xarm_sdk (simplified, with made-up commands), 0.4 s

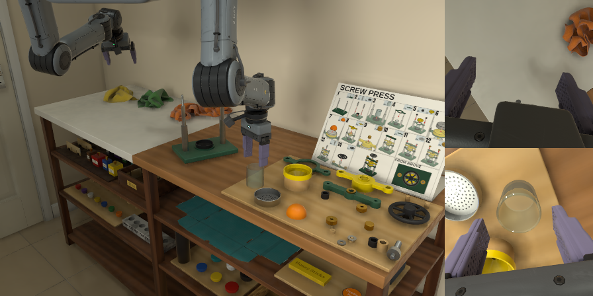R 243 -291 110, 0 0 -100, 71 71 0, 72. L 608 324 320, 54 16 -83, 31 -95 2, 94. Base. Camera -896 -480 648, 89 23 -40, 24 -97 -2
right.set_servo_cartesian([242.9, -290.5, 109.8, -179.9, 0.1, 134.9])
right.set_gripper_position(652)
left.set_servo_cartesian([607.6, 324.0, 319.9, 178.3, -34.1, 19.2])
left.set_gripper_position(850)
base.move(0.0, 0.0, 0.0)

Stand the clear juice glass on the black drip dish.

right.set_servo_cartesian([243.9, -291.0, 91.0, -179.9, 0.1, 135.0])
left.set_servo_cartesian([607.8, 323.9, 319.9, 178.3, -34.1, 19.2])
